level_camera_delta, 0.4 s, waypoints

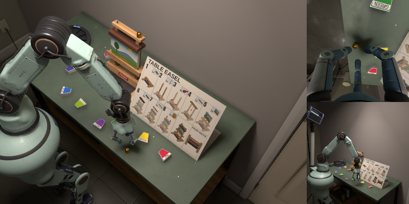R -125 1219 673, 0 100 -9, 94 3 35, 36, tips 0 -26 146, 22 13 146, -23 13 146. Base. Camera 1304, 0 81 58, 100 0 0

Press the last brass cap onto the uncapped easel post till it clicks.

R493531481499505509501t500500500i501500500m500500500 B500500500
